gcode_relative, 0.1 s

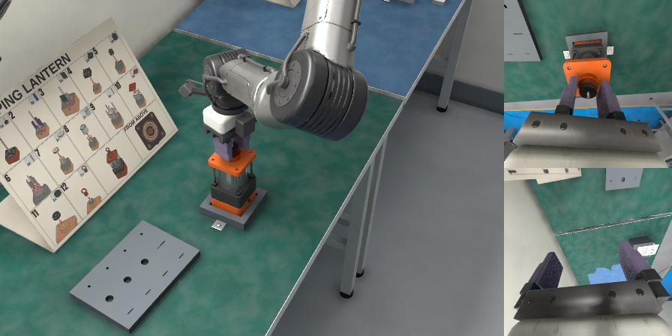R 576 -150 389, 0 0 -100, 0 100 0, 94. L 187 96 171, 0 0 -100, -96 29 0, 34. Base. Camera 1008 584 1046, -63 -34 -70, -47 88 -1

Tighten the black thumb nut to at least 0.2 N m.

T2 G91 G1 X0.4 Y-0.3 Z-0.4 A0.0 B0.0 C10.4 S34.2
